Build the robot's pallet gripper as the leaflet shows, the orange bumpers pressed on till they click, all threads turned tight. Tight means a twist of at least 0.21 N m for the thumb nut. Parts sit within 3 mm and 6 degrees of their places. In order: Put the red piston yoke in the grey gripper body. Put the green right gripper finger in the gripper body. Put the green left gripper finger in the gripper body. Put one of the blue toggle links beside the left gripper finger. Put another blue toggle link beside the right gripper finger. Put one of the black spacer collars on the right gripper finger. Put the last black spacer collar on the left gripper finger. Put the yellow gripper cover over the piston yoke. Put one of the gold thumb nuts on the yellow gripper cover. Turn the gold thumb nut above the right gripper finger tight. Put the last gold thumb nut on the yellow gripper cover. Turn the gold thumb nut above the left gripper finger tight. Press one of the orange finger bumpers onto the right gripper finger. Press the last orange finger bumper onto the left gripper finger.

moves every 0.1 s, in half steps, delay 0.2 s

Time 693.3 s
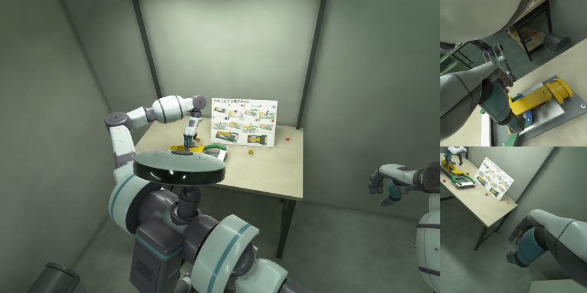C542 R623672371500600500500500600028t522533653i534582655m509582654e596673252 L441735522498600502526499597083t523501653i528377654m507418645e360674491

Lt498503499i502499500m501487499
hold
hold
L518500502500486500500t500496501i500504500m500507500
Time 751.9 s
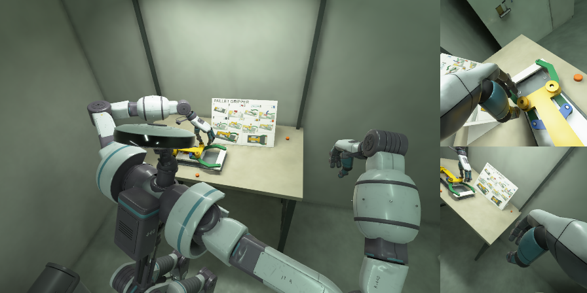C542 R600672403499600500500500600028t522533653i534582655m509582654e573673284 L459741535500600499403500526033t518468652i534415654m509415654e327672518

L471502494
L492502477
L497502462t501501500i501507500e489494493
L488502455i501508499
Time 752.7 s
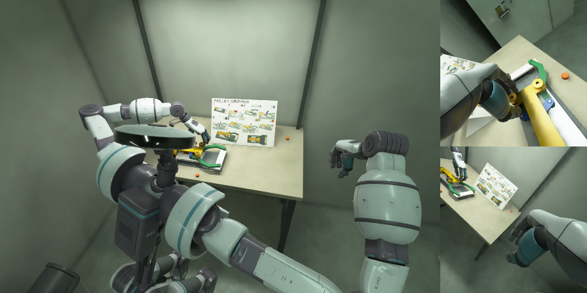C542 R600672402499600500500500600028t522533653i534582655m509582654e573673284 L451741529500600501403500525036t521469653i534415655m509408656e318673512

L498502474i500497500m500510498
L526500482i500496500m499510497
L550500500i500498500m499507498
L554500515m500499500e547484534
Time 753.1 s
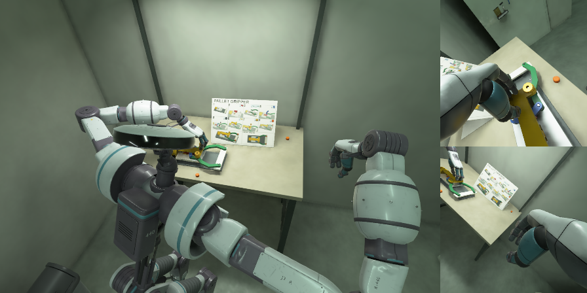C542 R600672402500600500500500600028t522533653i534582655m509582654e573673284 L449741522500600500403500526032t521469653i534417654m509415654e315674509

L535502527m500497501
L508500527m500496501
L496500518m500498501
L497500512t493497499
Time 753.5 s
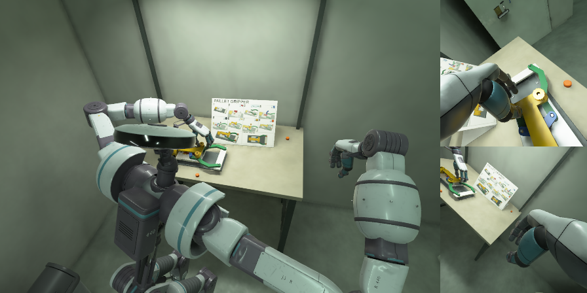C542 R600672403499600500500500600028t522533653i534582655m509582654e573673284 L457741525499600500403500526035t526471654i534415654m509416654e323671515

Lt493497499
Lt492497499
Lt492495500
Lt492494499
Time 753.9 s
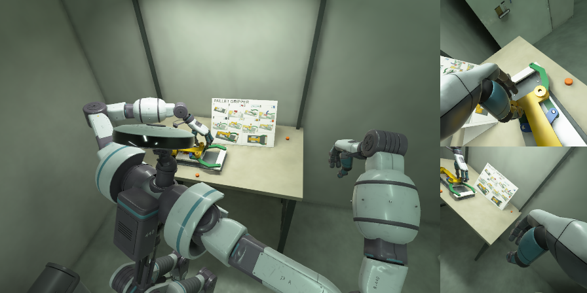C542 R600672403500600500500500600028t522533653i534582655m509582654e573673284 L456741527500600500403500525037t525473653i534415654m509415655e323672515

Lt492492499
Lt493491498
Lt493490498
Lt494489498
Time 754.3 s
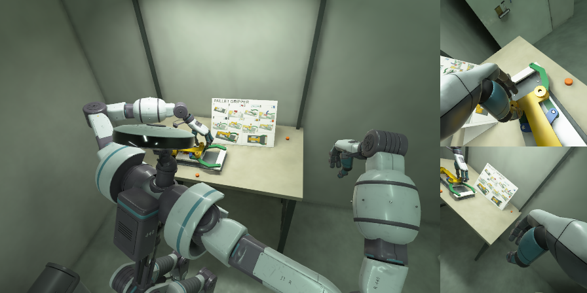C542 R599671402500600500500500600028t522533653i534582655m509582654e573673284 L456741527500600500403500525038t522474654i534415654m509415655e323672515

Lt495488498
Lt495488497
L505502510t495487497
L508504521t495486497
L517504529t495486497
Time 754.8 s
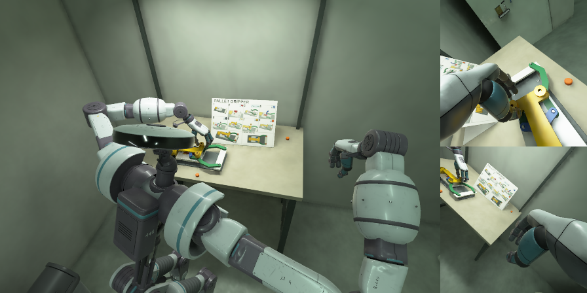C542 R599671402500600500500500600028t522533653i534582655m509582654e573673284 L456741527500600500403500525038t521473654i534415654m509415655e323672515

L527504528t496485497
L518502526t500486497
L491500531t504490498
L463498531t505498500
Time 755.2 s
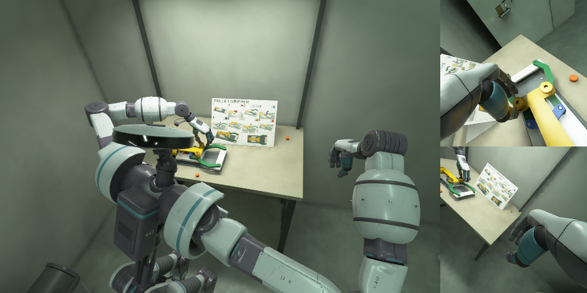C542 R599671403500600500500500600028t522533653i534582655m509582654e573673284 L458742532500600500403500526032t514468652i534415654m509415655e326672517

L450498523t504508502
L460500504t503510502
L482502483t502508502
L497504468
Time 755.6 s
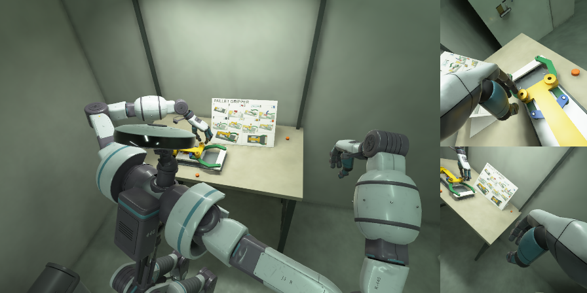C542 R600672402499600500500500600028t522533653i534582655m509582654e573673284 L454741537500600500403500526025t519461651i534415654m509415655e323673515

L494502456i501508500
L486502453i501509499e481494488
L484500455i500510499
L482500459i500509498
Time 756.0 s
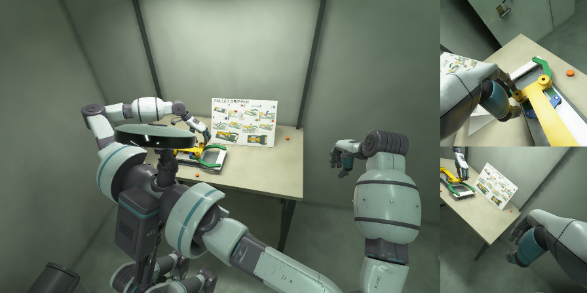C542 R600672403499600500500500600028t522533653i534582655m509582654e573673284 L452741533500600500403500525036t521469653i534409655m509415655e320674513

L475502462i500503499m501507498
L485502469i500498500m501510497
L512502477i500496501m500511497
L539502490m499509498
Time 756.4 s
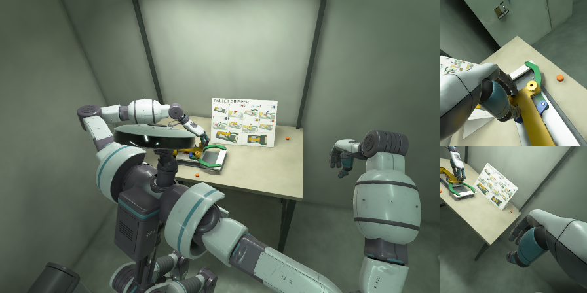C542 R600672403499600500500500600028t522533653i534582655m509582654e573673284 L449741525500600500403500526035t521469653i534419654m509408656e316673510

L555502509m500501500
L546500524m500497501
L523500528
L503498530
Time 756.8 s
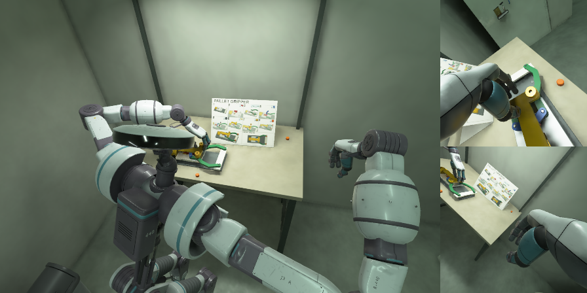C542 R600672403500600500500500600028t522533653i534582655m509582654e573673284 L454742523500600500403500526031t521469653i534416655m509419653e320673513

L499498534t495497499m500499500
L509500535t493497499e515494509
L523502532t492495498e521488514
L517502531t493493498e517494511
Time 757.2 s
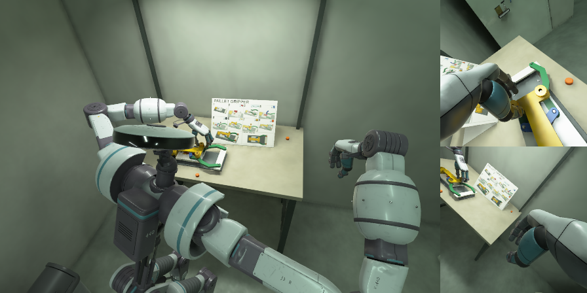C542 R599671402500600500500500600028t522533653i534582655m509582654e573673284 L456741528500600500403500525037t527473654i534416655m509415654e324673516

L493500533t496491498e500502500
L465498531t499494499
L450498523t502500501
L458500504t503502501
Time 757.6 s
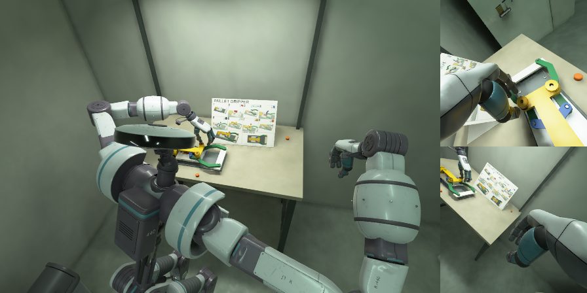C542 R600672403499600500500500600028t522533653i534582655m509582654e573673284 L458742535500600500403500526033t518468652i534415655m509415654e326672517

L482500483t503502501
L497502466
L494502456t501501500i500508498
L486500453i500509498
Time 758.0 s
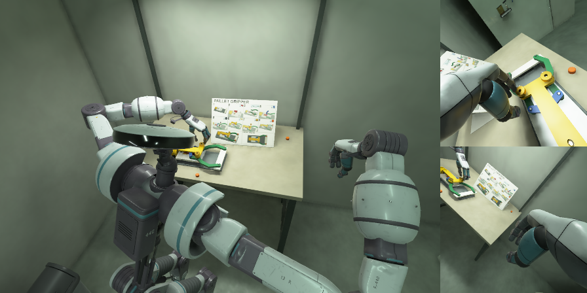C542 R600672403500600500500500600028t522533653i534582655m509582654e573673284 L452741537501600500403501525036t520468653i533409656m509415654e321673514

L484500455i500510498
L482502459i499509498
L475504464i500503499m500507498
L485502469i500498501m500509498
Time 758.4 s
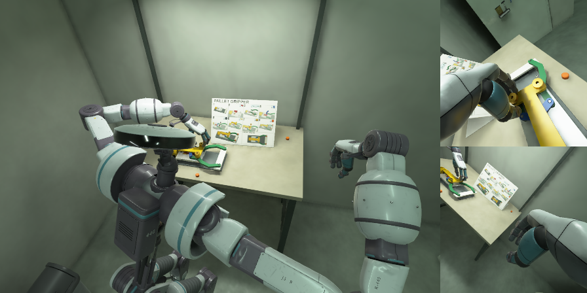C542 R600672402499600500500500600028t522533653i534582655m509582654e573673284 L451741529500600501403500525037t521469653i534415654m509409656e318674512

L512500475i500496501m500511497e511494507
L539500489m500509498e532486525
L555502509m500502500
L546502524m500498501
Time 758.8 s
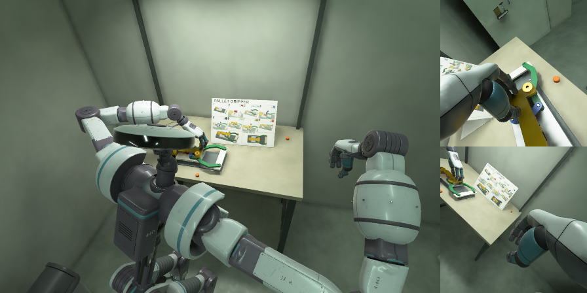C542 R600672402500600500500500600028t522533653i534582655m509582654e573673284 L449741522500600500403500526033t521469653i534417654m509415654e315674510

L523500528m500497501
L501500530
L499500534t495497499
L509500535t493496499m500499500
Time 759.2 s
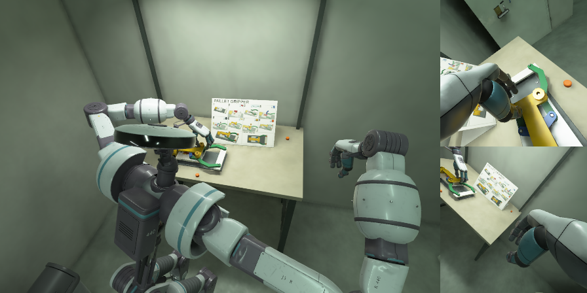C542 R600672403499600500500500600028t522533653i534582655m509582654e573673284 L457742525499600500403500526035t526472654i533415654m509416654e323672515

L523500532t492495499
L526500522t493492499
L519500508t496491499
Lt500492499
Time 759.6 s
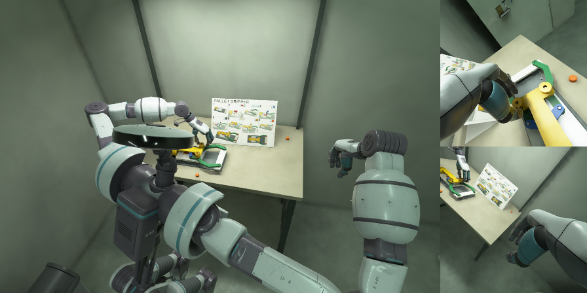C542 R599671403500600500500500600028t522533653i534582655m509582654e573673284 L458742532500600500403500525039t521475654i533415654m509415654e325672517

hold
Lt503497500
L496500502t504498500
L483500516t505499500
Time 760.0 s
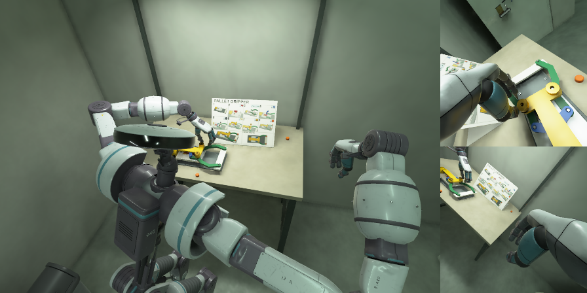C542 R600672402500600500500500600028t522533653i534582655m509582654e573673284 L460742533500600500403500526032t516467653i533415654m509415654e328672518

L466500527t506500500
L454498526t504502500e470502481
L453498516t501503500e468500479
L473498494e475494484
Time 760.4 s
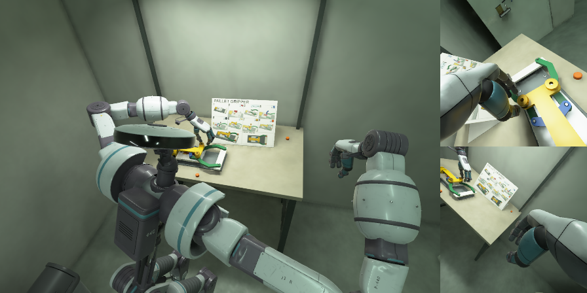C542 R600672403499600500500500600028t522533653i534582655m509582654e573673284 L457742535500600500403500526030t521466653i533415654m509415654e325673517

L492502477t499502501i500502500e491502493
L496502460i501506499e489502493
L488502455i501508499e483502487
L484504453i501509499
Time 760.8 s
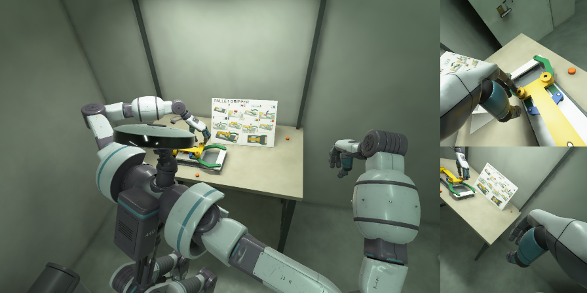C542 R600672403499600500500500600028t522533653i534582655m509582654e573673284 L452741536501600500403501525036t522469653i533409655m509415654e321673514

L484498459i500510499
L478502460i499508499
L477502466i499500500m500509498
L498502472i500497500m499511497
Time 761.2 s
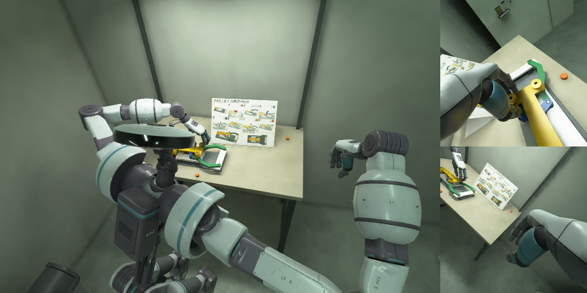C542 R600672402499600500500500600028t522533653i534582655m509582654e573672284 L450741528500600500403500525037t522470654i534417654m509408656e318673511

L526500482i500496500m499511497
L550500500
L556502517m500499501e549488536
L535502527m500496501
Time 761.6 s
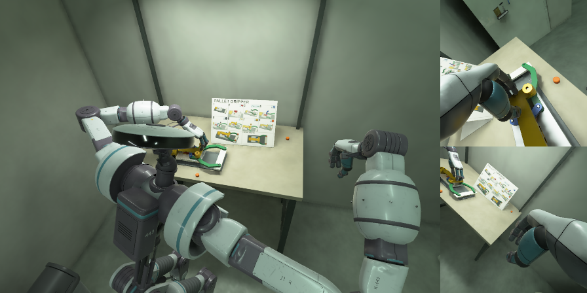C542 R599671402500600500500500600028t522533653i534582655m509582654e573672284 L450741522500600500403500526032t522470654i534416654m509417653e316674510

L509500529
L499498532t497498499
L503500536t494497499
L517500535t493496498
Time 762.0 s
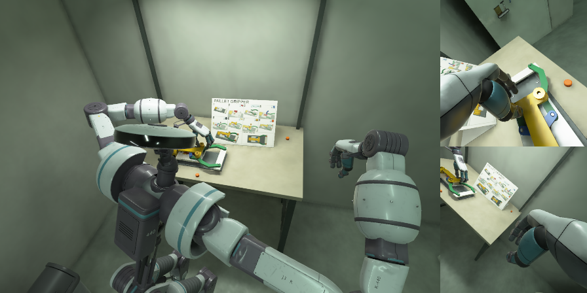C542 R600672403499600500500500600028t522533653i534582655m509582654e573673284 L457742526499600500403500526036t527472654i534415654m509416654e323672515

L523500530t493493498
L505500532t495491498
L477500534t498491499
L454500528t501498500
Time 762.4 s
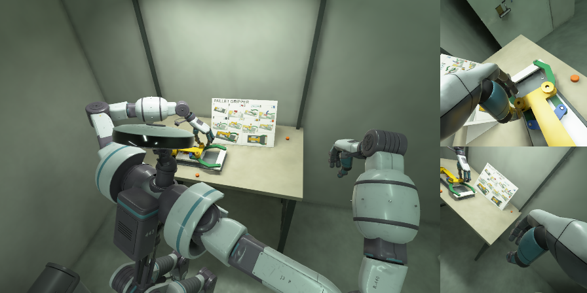C542 R600672403500600500500500600028t522533653i534582655m509582654e573673284 L458742532500600500403500526038t520474653i534415654m509415654e326672517

L451498512t503502501e464498477
L471500493
L494500476i500502500
L496502460t501501500i501507499
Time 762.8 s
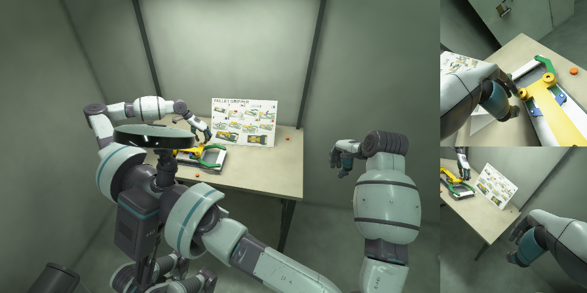C542 R600672402500600500500500600028t522533653i534582655m509582654e573673284 L452741537501600500403500526033t519467653i534413655m509415654e322673514

L488502455i501508499
L484502453i501510499
L484500457i500510499
L478502460i499508499
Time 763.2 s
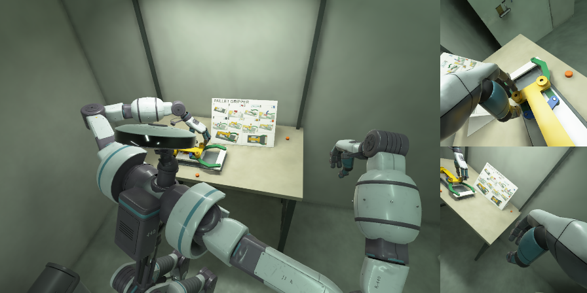C542 R600672403499600500500500600028t522533653i534582655m509582654e573673284 L451742532500600500403500525036t521469653i534409655m509415654e319673513

L477502466i499500500m501509498
L498502474i500497500m501511498
L526500482i500496500m500511498
L550500500
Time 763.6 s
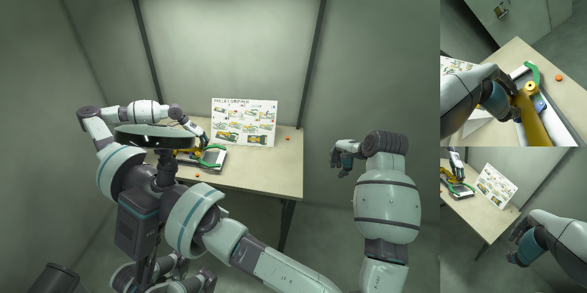C542 R600672403499600500500500600028t522533653i534582655m509582654e573673284 L448742524500600500403500526034t521469653i534419654m509408656e315674509

L554502515m500499500e547486534
L535502527m500496500
L509500529
L499498532m500498501
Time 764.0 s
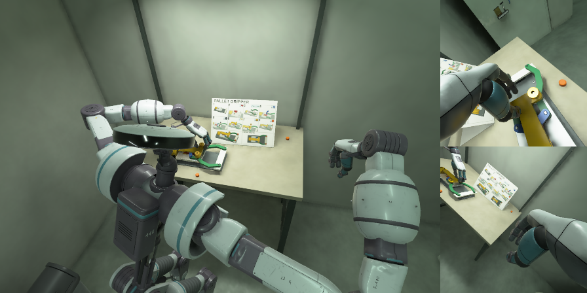C542 R600672403500600500500500600028t522533653i534582655m509582654e573673284 L455742523500600500403500526031t521469653i534415654m509419654e321673514

L503498536t493497500
L517500535
L523502534t490494499
L507502532t493491498
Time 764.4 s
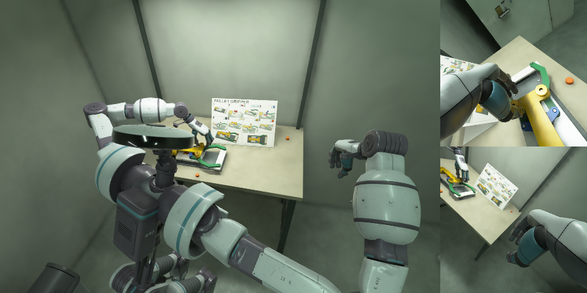C542 R599671402500600500500500600028t522533653i534582655m509582654e573673284 L456741528500600500403500525038t528474654i534415654m509414655e324673516

L481500534t497492498
L474498524t502498500
Lt504502501
hold
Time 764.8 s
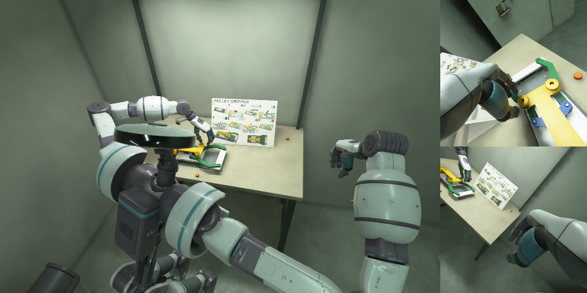C542 R600672403499600500500500600028t522533653i534582655m509582654e573673284 L458742536500600500403500526032t517467653i534415654m509415655e326673517

L502502500
Lt501501500
hold
L498500496500496500500
